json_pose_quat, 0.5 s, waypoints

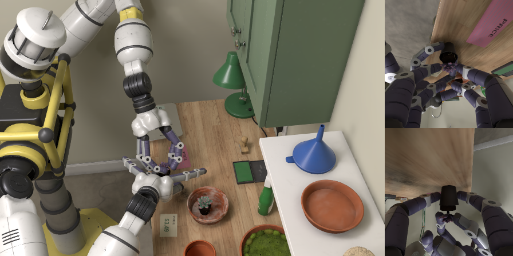R 549 -161 55, 20 86 -47, -97 23 0, 43, tips 29 -34 229, 29 35 237, -29 160 210, -29 -160 210. L 560 -185 110, 28 -54 -79, 89 46 0, 38, tips 29 30 234, 29 -33 234, -29 -19 231, -29 20 231. Camera 633 -1352 1559, 2 69 -73, 100 -4 -1
{"right": {"position": [0.549, -0.161, 0.055], "rotation": [0.403, -0.532, 0.673, 0.318], "gripper": 0.043, "thumb": [0.029, -0.034, 0.229], "index": [0.029, 0.035, 0.237], "middle": [-0.029, 0.160, 0.210], "ring": [-0.029, -0.160, 0.210]}, "left": {"position": [0.560, -0.185, 0.110], "rotation": [0.274, 0.492, 0.809, -0.166], "gripper": 0.038, "thumb": [0.029, 0.030, 0.234], "index": [0.029, -0.033, 0.234], "middle": [-0.029, -0.019, 0.231], "ring": [-0.029, 0.020, 0.231]}}

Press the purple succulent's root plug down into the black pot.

{"right": {"rotation": [0.407, -0.531, 0.672, 0.317], "gripper": 0.028, "thumb": [0.029, -0.027, 0.227], "index": [0.029, 0.024, 0.235]}, "left": {"position": [0.559, -0.185, 0.093], "rotation": [0.273, 0.491, 0.811, -0.165], "gripper": 0.023, "thumb": [0.029, 0.022, 0.231], "index": [0.029, -0.020, 0.230], "middle": [-0.029, -0.020, 0.231]}}
